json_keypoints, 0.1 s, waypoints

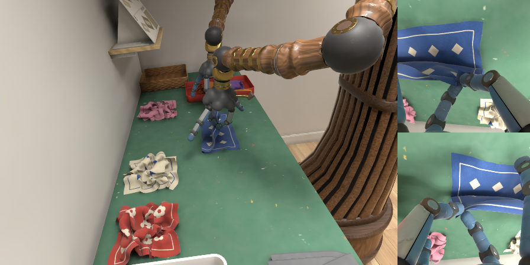R 611 -133 105, 12 15 -98, 59 78 19, 0, tips 0 -13 176, 116 0 177, 0 6 172, -116 0 177. L 620 140 104, 12 -15 -98, -61 77 -19, 0, tips 0 4 175, 146 0 158, 1 -16 175, -146 0 158. Base. Camera 705 1048 644, -1 -85 -52, -99 7 -10
{"right": {"points": [597.0, -151.6, 222.5, 605.1, -141.0, 102.8, 617.0, -125.4, 106.6], "thumb": [0.0, -12.8, 176.0], "index": [116.0, -0.2, 176.9], "middle": [-0.3, 6.1, 172.1], "ring": [-115.6, -0.3, 177.3]}, "left": {"points": [605.4, 157.4, 222.2, 613.5, 147.6, 102.4, 625.9, 132.1, 106.2], "thumb": [0.0, 3.6, 174.8], "index": [145.5, 0.0, 158.1], "middle": [0.6, -16.1, 175.4], "ring": [-145.7, -0.1, 157.6]}, "base": [0.0, 0.0, 0.000]}

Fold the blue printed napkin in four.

{"right": {"points": [644.1, -148.1, 257.9, 650.3, -139.2, 138.0, 662.2, -123.6, 141.4], "thumb": [0.0, 0.3, 166.9], "index": [115.7, -0.1, 177.0], "middle": [0.0, -9.3, 161.6], "ring": [-116.3, -0.2, 177.1]}, "left": {"points": [651.5, 153.3, 257.4, 658.2, 144.6, 137.5, 670.9, 128.8, 141.1], "thumb": [0.0, 0.8, 173.1], "index": [145.8, 0.0, 157.8], "middle": [0.1, -7.1, 170.6], "ring": [-145.8, -0.1, 157.5]}, "base": [0.1, -0.1, -0.001]}
